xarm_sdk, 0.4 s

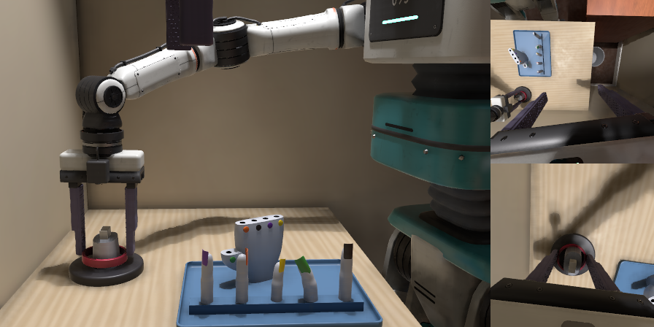R 593 -146 43, 2 0 -100, -98 17 -2, 73. L 490 236 377, 0 0 -100, 0 100 0, 128. Base. Camera 538 687 351, -22 -96 -20, -98 22 1
right.set_servo_cartesian([592.7, -146.4, 42.9, -179.0, -0.1, -100.0])
right.set_gripper_position(484)
left.set_servo_cartesian([489.7, 235.9, 377.0, -180.0, 0.0, -179.9])
left.set_gripper_position(850)
base.move(0.0, 0.0, 0.0)

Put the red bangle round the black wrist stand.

right.set_servo_cartesian([593.5, -146.6, 37.2, -179.0, -0.1, -100.1])
right.set_gripper_position(453)
left.set_servo_cartesian([489.7, 236.0, 376.8, -180.0, 0.0, -179.9])
base.move(0.2, 0.0, 0.0)
